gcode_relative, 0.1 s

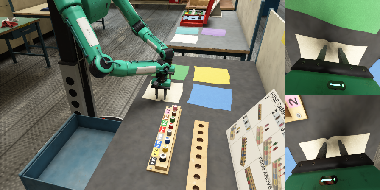R 520 -96 814, 0 0 -100, -100 -3 0, 38. L 516 103 814, 0 0 -100, 100 1 0, 39. Base. Camera 738 -1209 1555, -24 81 -54, 96 27 -3

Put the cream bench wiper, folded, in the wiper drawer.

T1 G91 G1 X-0.2 Y0.3 Z-0.5 A0.0 B0.0 C0.0 S30.0
T2 G91 G1 X0.0 Y0.0 Z0.0 A0.0 B0.0 C0.0 S28.7
